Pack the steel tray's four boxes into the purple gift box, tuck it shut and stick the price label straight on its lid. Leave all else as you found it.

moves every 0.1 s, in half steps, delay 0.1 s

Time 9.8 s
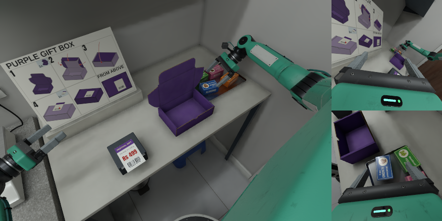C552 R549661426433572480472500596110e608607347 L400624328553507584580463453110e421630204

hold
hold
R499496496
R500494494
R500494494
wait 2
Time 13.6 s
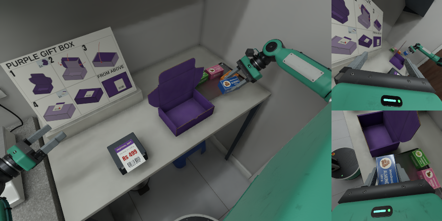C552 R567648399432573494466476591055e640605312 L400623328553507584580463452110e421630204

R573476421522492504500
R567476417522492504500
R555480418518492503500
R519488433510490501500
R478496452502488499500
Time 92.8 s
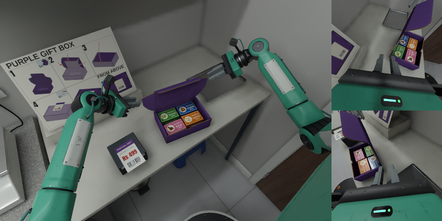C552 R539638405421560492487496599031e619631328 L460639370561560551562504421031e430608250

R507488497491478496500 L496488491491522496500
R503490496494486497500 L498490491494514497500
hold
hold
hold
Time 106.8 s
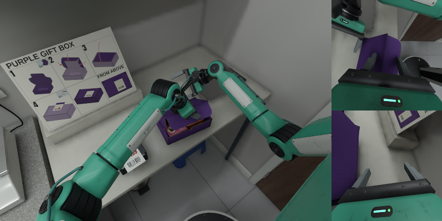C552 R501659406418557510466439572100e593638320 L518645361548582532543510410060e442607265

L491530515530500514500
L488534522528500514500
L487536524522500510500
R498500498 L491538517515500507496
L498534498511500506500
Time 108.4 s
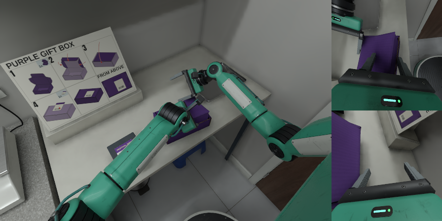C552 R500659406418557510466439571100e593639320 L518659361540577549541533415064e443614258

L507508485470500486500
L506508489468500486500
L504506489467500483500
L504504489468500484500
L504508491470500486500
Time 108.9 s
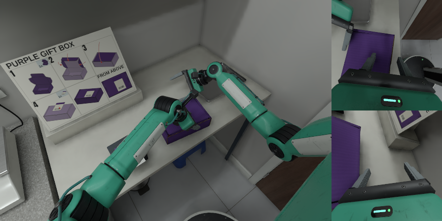C552 R500659406418557510466439571100e593639320 L519661359551582527543503410064e446611263

L504510491474500489500
L503508493483500493500
R504496499 L501498494
R521482506 L499478494
R538466513500502500481 L494456489504500501500
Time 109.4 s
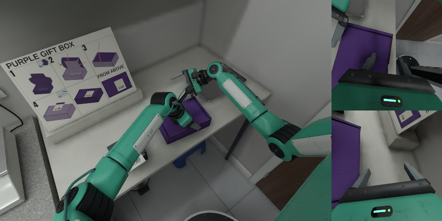C552 R502658406418557510466439572100e594638320 L520660358556581517543489410063e447610266

R548454505490506498500 L470454474515500505500e459498468
R545452488480510498466 L448474453524498511500
R534454474472512497500 L432490440530498512500
R525460464468514496474 L429498437534498513497
R522468461466514496500 L429502437536498513500
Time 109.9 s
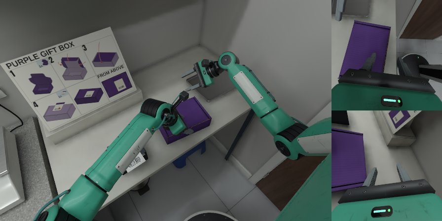C552 R512647404420560507472454584037e599638320 L507654347548580535544512411062e432611248

R522476461466514496483 L430502438536498515500
R524482460468514496500 L430500438534498515500
R524490458468514496489 L430500440534498513500
R525500456468514496500 L428502437534498513500
R525508454466514496492 L429500435534498515497
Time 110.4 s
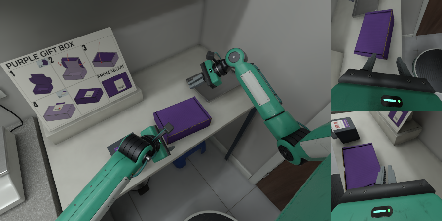C552 R518644394423564499483482597008e601640315 L488655331537571560542545421060e421612218

R523512455470514496500 L430498438534498515500
R521512463474512497500 L430500438536498513496
R512506478484506499500 L430500438536498513500
L431498436534498513500e513490380
L430498438534498513500e529498381
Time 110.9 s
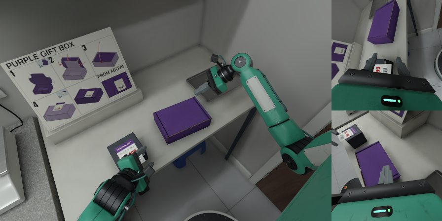C552 R522646386424564493491500600000e602641310 L470654315529553580536571440056e419608187

L432500438534498515500e536498389
L443498446530496512500e529492414
L455498457523496508500e520488441
L474500477513498505497e510494469
hold
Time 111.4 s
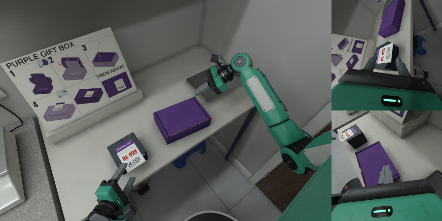C552 R522646386424564493491500600000e602641310 L456654303523536590529586458053e424606167

hold
hold
hold
hold
L502498498
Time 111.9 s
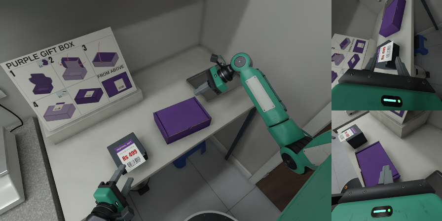C552 R522646386424564493490500600000e602642310 L456654303523536591529586459053e425606167

hold
R504500499 L504500501
hold
L502498500
hold
hold
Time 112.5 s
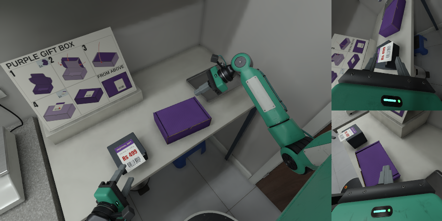C552 R523646386424564493491500600000e602642310 L456654303523536591529586459053e425607167

L511502516
L520506532
L521510539e520538534
L514512533e519532530
L508506520e511520518
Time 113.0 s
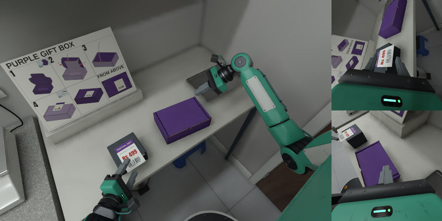C552 R523646386424564493491500600000e602641310 L459657310523536591529586459053e428613173

Le502508509
R500498498 L500498498
L500498498502500502460
L500498498502502502460
L502498498500500500460
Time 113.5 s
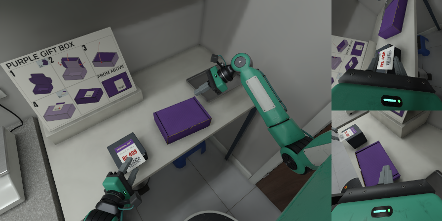C552 R522646386424564493491500600000e602642310 L460657311523535591528587459021e429614174

L500498500500500500479
L502500498
L502500498500500500500
hold
hold
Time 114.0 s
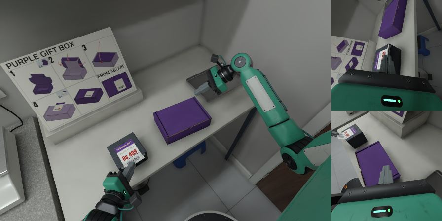C552 R522646386424564493491500600000e602642310 L460657311523535591529587459000e429614174

L505476493e508502489
L511452486e514500478
L516436479e512496472
L516432479e506494477
L525438497502502500500e509508494
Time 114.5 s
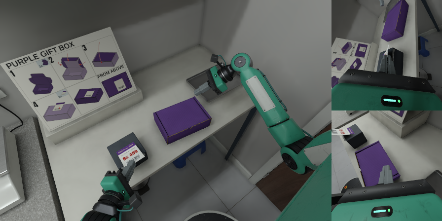C552 R523646386424564493490500600000e602641310 L462646308523536591529587459000e431614168

L537448517e517524518
L554470547504504501500e529548548
L564492569506506503500
L572504581506508503500
L572508581506506503500
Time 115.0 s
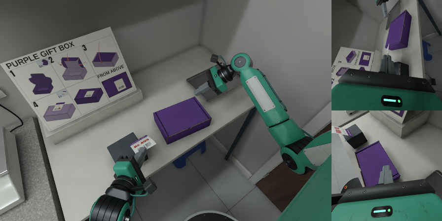C552 R522646386424564493491500600000e602641310 L476640321526533591525588461000e440626181

L572508581506506503500
L572508581504506503500e556546590
L570506581504508503500e562542589
L570506579506508503500e559532587
L570506579506506503500e548522589
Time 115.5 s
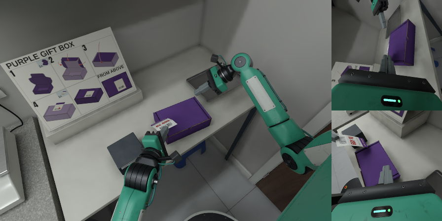C552 R523646386424564493491500600000e602641310 L494643343531530590521590463000e455638204

L570506579506506503500e542514589
L570508579504506503500e542508589
L567506576504506503500
L555504562504506503500
L541502542504504503500
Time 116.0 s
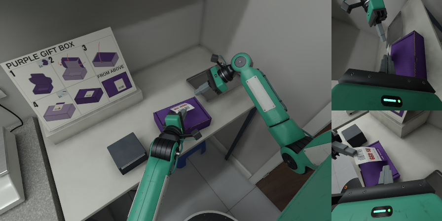C552 R523646387424564493491500600000e602641310 L511645363535527590517592466000e465639225

L521500520
hold
hold
hold
hold
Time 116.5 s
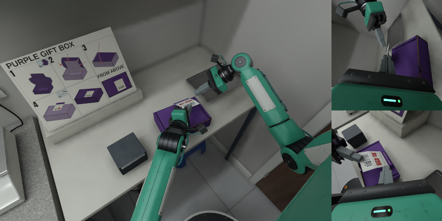C552 R523646386424564493490500600000e602641310 L514645366536527590516593466000e467639229

hold
L498498498
L497498495
hold
hold
hold
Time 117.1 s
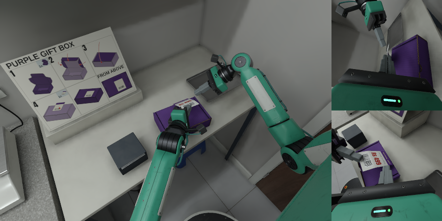C552 R523646387424564493491500600000e602641310 L514645366536527590516593466000e467639228

L498516487e504504489
R497498495 L498534477e513508476
R480506488 L499544473e509508473
R459514478 L502540478e504506480
R443524471500502500500 L503538482e507506485
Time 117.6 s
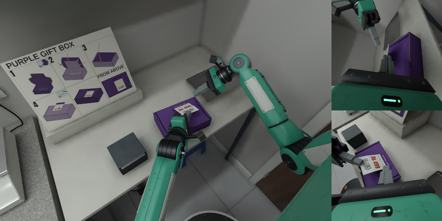C552 R519648385424564493490500600000e600642309 L514653362536527590516593466000e469641223

R439530470 L503532486e512506488
R450538474 L502518492e511504494
R469540482
R486534489
R495526495
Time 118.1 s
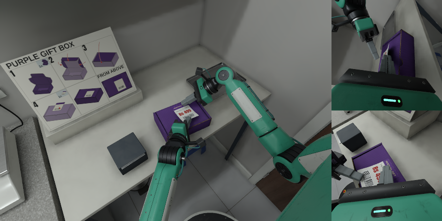C552 R508658380424564493491500600000e594644304 L514658361536527590516593466000e471642221

R498522498 L501498496
R500520498
R500512498
L500498498
R501508496
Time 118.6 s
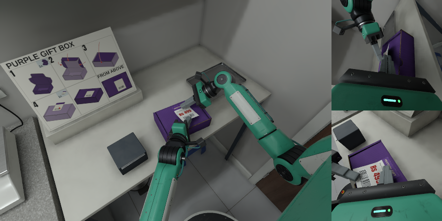C552 R508661380423564493491500600000e594644303 L514658361535527590516593466000e471642221

hold
L501498496500500498510
L500498498500500498508
hold
hold
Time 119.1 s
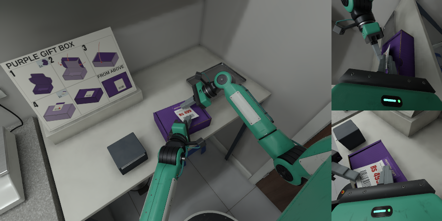C552 R508661380423564493491500600000e594644303 L514658360536526590517593466006e471642221

L501498494
L508494479
L517490465500500500514
L521476455
R501504496 L521458453500500500535e539512455
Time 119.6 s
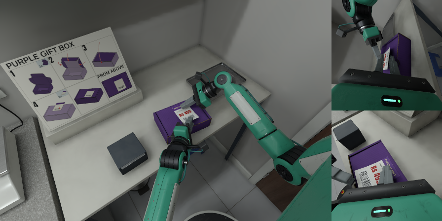C552 R508661380423563493491500600000e594644303 L517655354536526590517593466020e474643215

R504490489 L518436457e544510460
R508476481 L519418463500500500540
R514478468 L514406470500500500539
R520496457 L511408476500500500537
R515514464 L508424481
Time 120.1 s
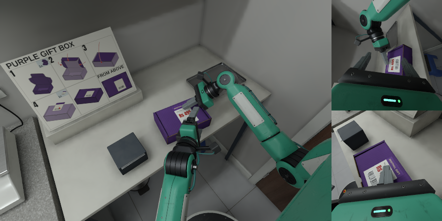C552 R510658374424564493492500600000e597645298 L521635346536527589516592466110e484645209

R505522483 L505444487
R501516494 L501470494
R501504496
R505488487
R511476476
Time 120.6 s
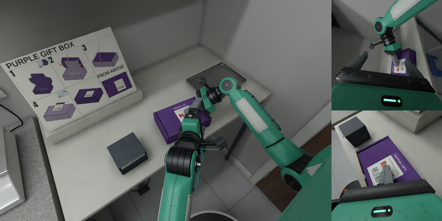C552 R511661371424564493491500600000e599645295 L522628345536527589516592466110e486645210

R517480463
R521498455
R515514464
R508522481
R501516494
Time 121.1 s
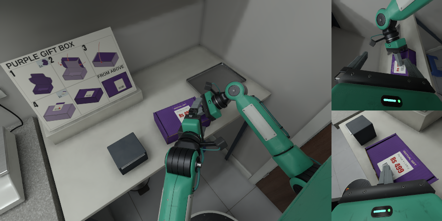C552 R515661363424564493491500600000e603645288 L522628344536527589516593466110e486645210

hold
hold
R500502498
hold
hold
hold
L502498498
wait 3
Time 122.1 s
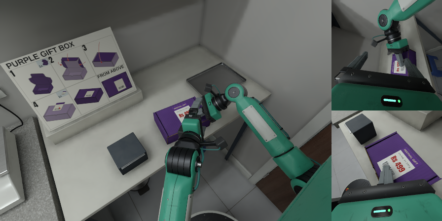C552 R515662363423564493491500600000e603645287 L522628344536527589516592466110e486645210

R502478498 L477498483
R508454502500500498530 L453500469
R527436509 L429500454
R550434514500500500540 L422498448
R568434519500500500538 L432496452
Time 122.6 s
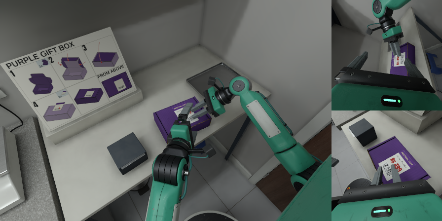C552 R521651365424564493491500600044e606645291 L509628337536527589517592466110e474644201

R575438523500500500540 L453498467
R575440525500500500531 L477500483
R571444524500500500526 L493500495
R557454519
R540466512 L500498498
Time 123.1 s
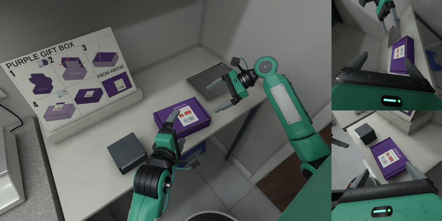C552 R539636371424565494492500600110e615642298 L503628332536527589516593466110e466641196

R522480504
hold
hold
hold
hold
